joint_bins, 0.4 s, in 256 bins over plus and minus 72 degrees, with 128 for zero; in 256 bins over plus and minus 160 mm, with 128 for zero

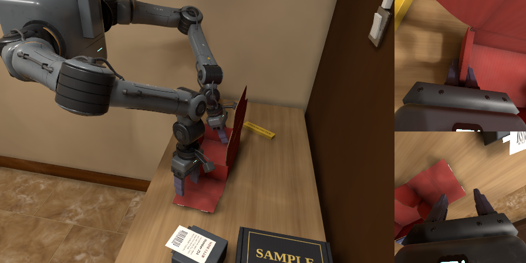R joints 101 40 -122 102 -64 3 -3, 480 -241 110, 0 0 -100, -45 -90 0, 62. L joints 83 30 -116 92 -45 -25 -40, 562 149 25, 40 -5 -91, -12 -99 1, 14. Torso joints 458. Base. Camera 614 -931 797, -13 81 -57, 98 19 4

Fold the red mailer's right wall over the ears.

118 130 122 119 139 123 88 167 127 128 128 127 130 128 127 26 127 128 128 128
